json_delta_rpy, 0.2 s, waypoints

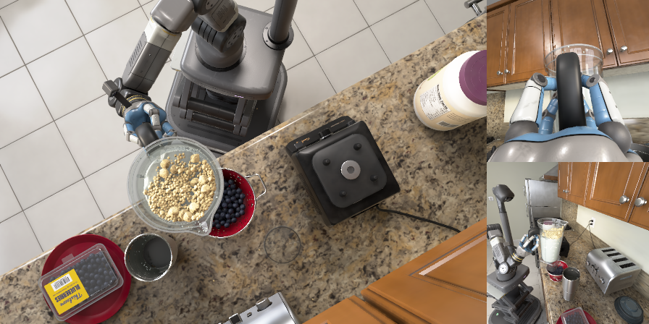R 386 11 377, 42 55 73, 83 9 -55, 0, tips 0 -8 118, 7 0 117, 0 5 117, -4 0 117. Camera 466 172 1149, -12 -1 -99, -28 96 2

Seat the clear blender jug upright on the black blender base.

{"arm": {"position": {"x": -6.1, "y": 15.7, "z": 17.3}, "rotation": {"roll": 2.1, "pitch": -2.0, "yaw": 2.3}, "thumb": {"thumb_x": 0.0, "thumb_y": 21.6, "thumb_z": -18.0}, "index": {"index_x": -31.0, "index_y": 0.0, "index_z": -29.1}, "middle": {"middle_x": 0.0, "middle_y": -29.2, "middle_z": -29.2}, "ring": {"ring_x": 26.8, "ring_y": 0.0, "ring_z": -28.2}}}
